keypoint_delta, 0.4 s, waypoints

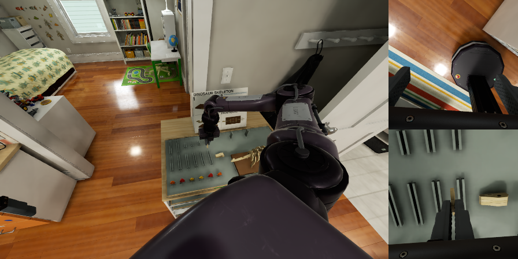R 82 644 466, 0 100 0, 98 0 18, 4. L -446 367 23, 0 100 0, 77 0 64, 110. Base. Head -40 48. Camera 1587, 0 75 67, 100 0 0

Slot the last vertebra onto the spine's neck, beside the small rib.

R631468445504501501495501499 L501500500499500500499500500 B500500500 E500500
